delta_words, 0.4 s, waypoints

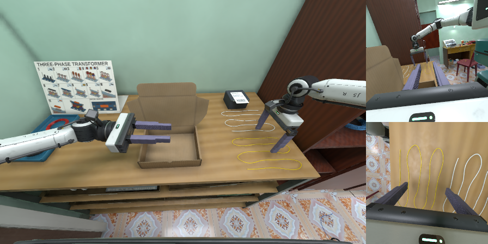R 388 469 335, 1 100 -7, -4 7 100, 128. L -52 318 247, 100 5 0, 0 0 -100, 40. Base. Head 0 47. Camera 530, 0 73 68, 100 0 0

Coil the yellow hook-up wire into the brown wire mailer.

R right 1 down 47 near 2 L right 0 E500499
